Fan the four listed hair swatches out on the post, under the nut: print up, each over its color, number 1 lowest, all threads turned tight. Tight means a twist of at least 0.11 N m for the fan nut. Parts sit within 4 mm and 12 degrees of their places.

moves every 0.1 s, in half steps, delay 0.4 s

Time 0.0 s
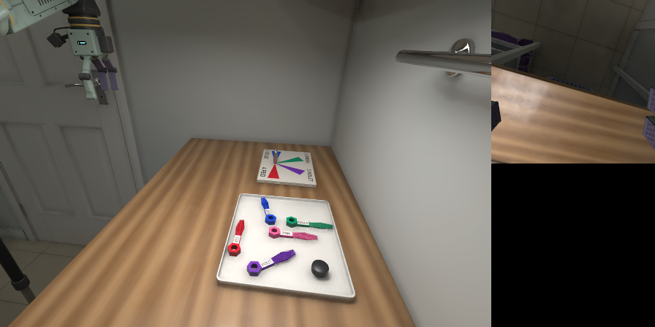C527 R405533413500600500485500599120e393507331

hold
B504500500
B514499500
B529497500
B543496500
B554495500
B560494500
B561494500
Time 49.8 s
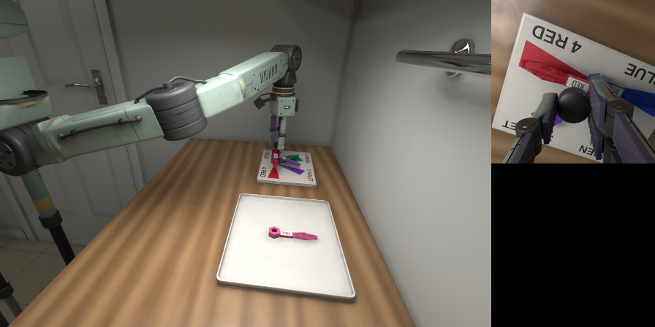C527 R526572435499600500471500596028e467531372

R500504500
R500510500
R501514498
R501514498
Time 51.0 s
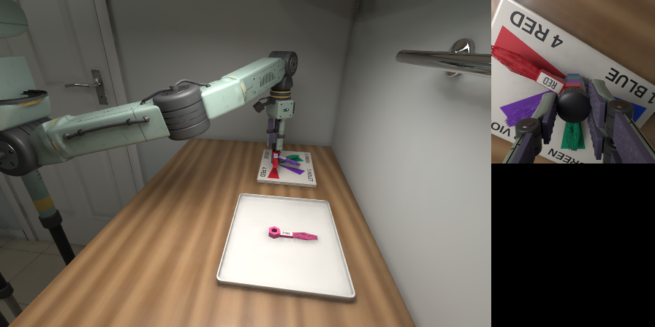C527 R526576438500600500465500594028e467534372

R500502500500584500500
R500502500500598500500
R500502500500606500500
R500502500500606500500
R500502500500610500500
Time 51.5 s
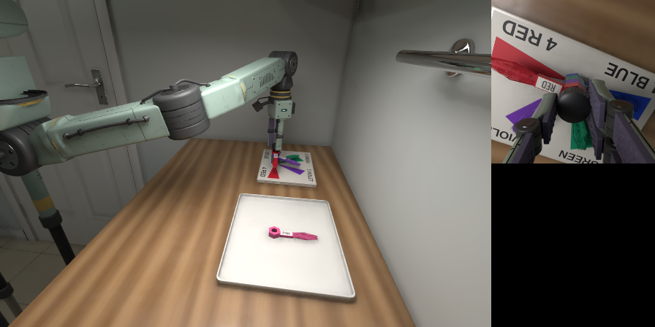C527 R526576438500600500492500600028e467533372

R500502500500610500500
R500502500500608500500
R500502500500610500500
R502502501500610500500
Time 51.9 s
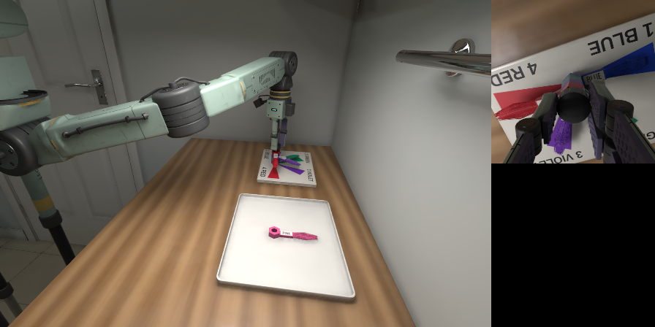C527 R526576438500600500564500577028e467532372

R502502501500608500500
R500502500500606500500
R500502500500608500500
R501502498500610500500
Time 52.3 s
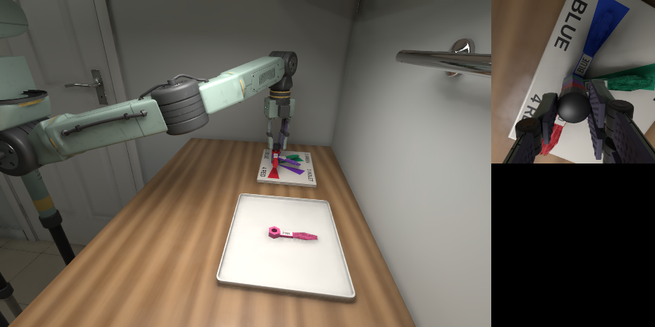C527 R526576439500600500600500508028e467530372

R501502498500608500500
R501502498500608500500
R500502500500608500500
R500502500500610500500
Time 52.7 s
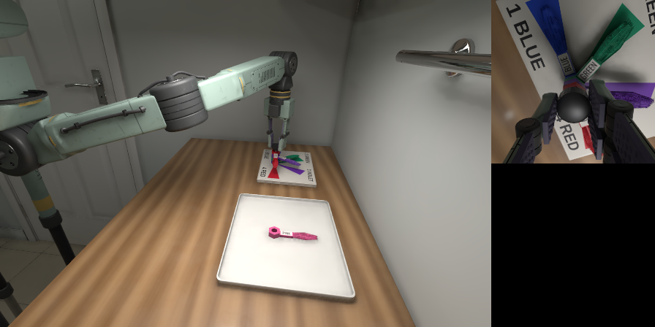C527 R526576439500600500576500435028e466529372

R500502500500610500500
R501502498500610500500
R501502498500608500500
R500502500500610500500
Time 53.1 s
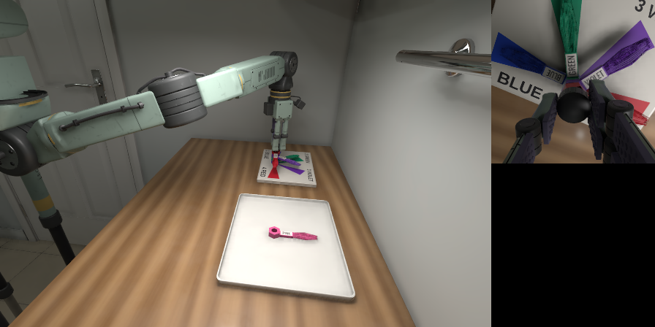C527 R526576439500600500507500400028e466527373

R500502500500608500500
R500502500500610500500
R500502500500608500500
R500502500500610500500
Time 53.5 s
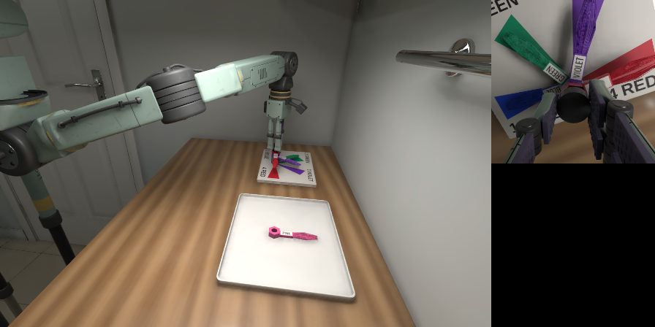C527 R526576439500600500434500425028e465525373

R500502500500600500500
R500502500500564500500
R500502500501526498500
hold
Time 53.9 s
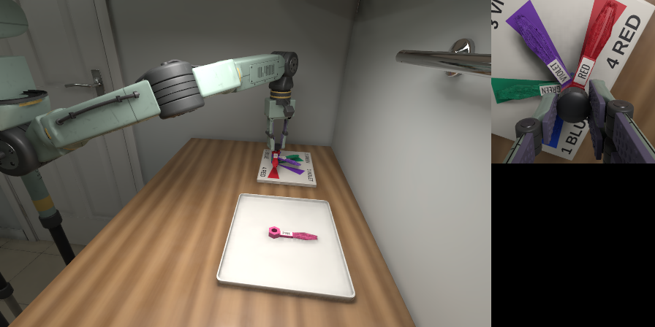C527 R526576438500600500400500495028e464523373

R500502500500500500500
hold
hold
R500502500500488500510
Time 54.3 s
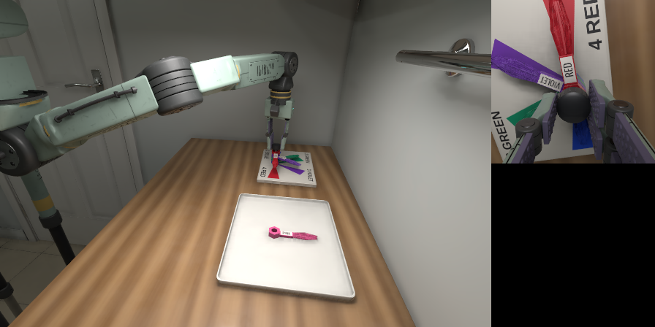C527 R526576438500600501406500533028e464522373

R500502500500470500508
R500502500500438500500
R502498501500408500500
R502498501500392500500
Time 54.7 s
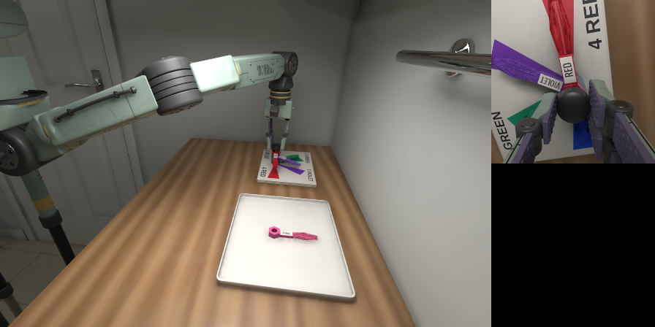C527 R526576438500600500405500531029e464522373

R500500500500388500500
R500500500500388500500
R500500500500388500500
R499500502500388500500
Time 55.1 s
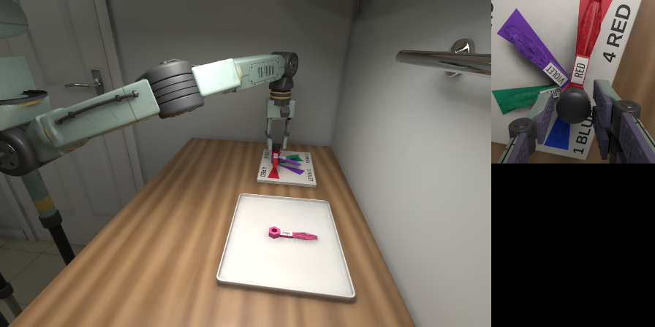C527 R526576438500600500404500472036e465524373

R500500500500386500500
R500500500500390500500
R500500500501390498500
R500500500500388500500
